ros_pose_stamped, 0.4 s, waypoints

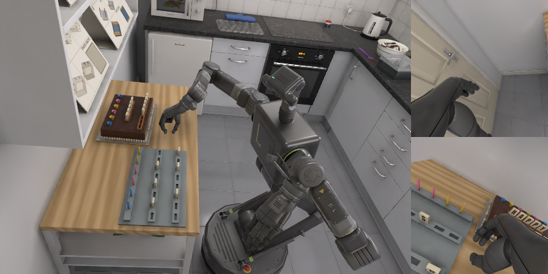R 471 -223 106, 9 19 -98, 97 -25 4, 20, tips 15 29 125, 24 64 125, 6 64 126, -10 40 66, -22 39 60. L 342 432 258, 0 -1 -100, -91 -42 0, 96, tips 15 12 123, 21 -106 124, 4 -106 125, -13 -107 122, -28 -104 102. Base. Camera 726 831 999, -30 -71 -64, -95 28 12
right_pose: {position: {x: 0.4708, y: -0.2232, z: 0.1062}, orientation: {x: -0.785, y: -0.610, z: -0.093, w: 0.049}}
right_gripper: {position: 0.0201}
right_thumb: {thumb_x: 0.0148, thumb_y: 0.0293, thumb_z: 0.1248}
right_index: {index_x: 0.0238, index_y: 0.0642, index_z: 0.1254}
right_middle: {middle_x: 0.0059, middle_y: 0.0644, middle_z: 0.1258}
right_ring: {ring_x: -0.0098, ring_y: 0.0405, ring_z: 0.0658}
right_little: {little_x: -0.0217, little_y: 0.0391, little_z: 0.0599}
left_pose: {position: {x: 0.3423, y: 0.4320, z: 0.2584}, orientation: {x: 0.843, y: -0.538, z: 0.002, w: 0.004}}
left_gripper: {position: 0.0960}
left_thumb: {thumb_x: 0.0151, thumb_y: 0.0120, thumb_z: 0.1231}
left_index: {index_x: 0.0211, index_y: -0.1057, index_z: 0.1242}
left_middle: {middle_x: 0.0040, middle_y: -0.1062, middle_z: 0.1253}
left_ring: {ring_x: -0.0125, ring_y: -0.1069, ring_z: 0.1215}
left_little: {little_x: -0.0281, little_y: -0.1044, little_z: 0.1022}
base: {forward: 0.0000, left: 0.0000, turn_left: 0.000}

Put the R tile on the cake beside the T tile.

right_pose: {position: {x: 0.4365, y: -0.1574, z: 0.0770}, orientation: {x: -0.788, y: -0.607, z: -0.094, w: 0.051}}
right_thumb: {thumb_x: 0.0148, thumb_y: 0.0291, thumb_z: 0.1248}
right_index: {index_x: 0.0238, index_y: 0.0643, index_z: 0.1254}
right_middle: {middle_x: 0.0058, middle_y: 0.0645, middle_z: 0.1258}
right_ring: {ring_x: -0.0099, ring_y: 0.0403, ring_z: 0.0651}
right_little: {little_x: -0.0215, little_y: 0.0391, little_z: 0.0600}
left_pose: {position: {x: 0.3427, y: 0.4317, z: 0.2587}, orientation: {x: 0.842, y: -0.540, z: -0.001, w: 0.002}}
base: {forward: -0.0002, left: -0.0006, turn_left: -0.001}
